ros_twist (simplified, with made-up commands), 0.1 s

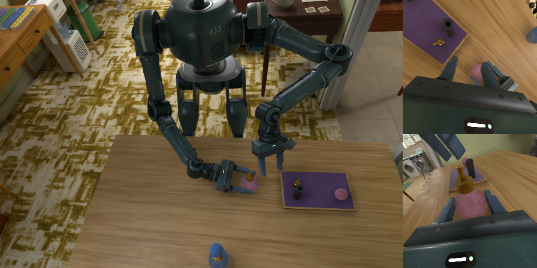R 554 182 41, 16 97 -21, 99 -16 0, 66. L 545 249 122, 42 10 -90, 44 -89 11, 54. Base. Camera 1007 136 956, -59 -13 -80, -7 99 -11

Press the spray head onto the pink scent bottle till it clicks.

right_twist: {linear: {x: 0.000, y: 0.000, z: 0.000}, angular: {x: 0.00, y: 0.00, z: 0.00}}
right_gripper: {position: 0.056}
left_twist: {linear: {x: -0.008, y: 0.081, z: -0.037}, angular: {x: 0.23, y: -0.48, z: -0.37}}
left_gripper: {position: 0.054}
cmd_vel: {linear: {x: 0.000, y: 0.000}, angular: {z: 0.00}}
